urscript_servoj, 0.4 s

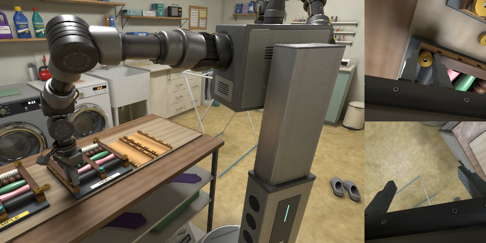R joints 135 33 -91 137 -76 43 -160, 339 -187 453, 0 0 -100, 0 100 0, 110. L joints 60 108 -111 95 -40 5 22, 120 713 77, 0 0 -100, 82 57 0, 25. Torso joints 835. Base. Camera -610 589 582, 85 -34 -40, -36 -93 1
servoj([2.3625, 0.5703, -1.5818, 2.3887, -1.3200, 0.7504, -2.7979]) # right
rq_move(0) # right
servoj([1.0554, 1.8932, -1.9358, 1.6643, -0.7037, 0.0867, 0.3801]) # left
rq_move(197) # left
set_torso([0.835])
set_base([0.000, 0.000, 0.0000])

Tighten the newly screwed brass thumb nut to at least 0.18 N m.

servoj([2.3582, 0.5720, -1.5835, 2.3924, -1.3183, 0.7451, -2.7965]) # right
servoj([0.8877, 1.8747, -1.8562, 1.6756, -0.6163, 0.1062, -0.5969]) # left
rq_move(225) # left
set_torso([0.836])
set_base([0.000, 0.000, -0.0004])
